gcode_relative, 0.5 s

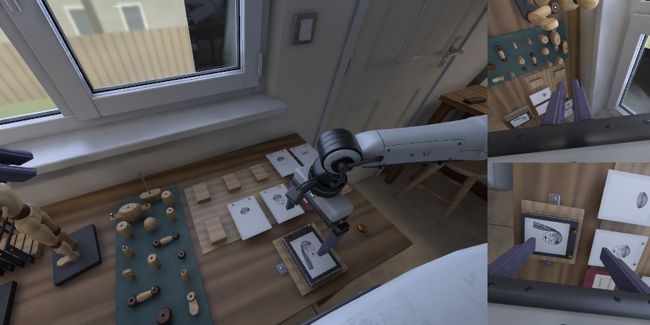R 324 -280 80, 0 0 -100, 100 3 0, 128. L 437 174 375, 49 -36 -80, 87 8 49, 14. Base. Camera 145 -32 570, 66 -27 -70, -38 -92 0

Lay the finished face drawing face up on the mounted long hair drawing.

T1 G91 G1 X99.5 Y-4.2 Z-6.7
T2 G91 G1 X33.5 Y112.5 Z33.9 A-1.2 B11.7 C28.3 S13.9
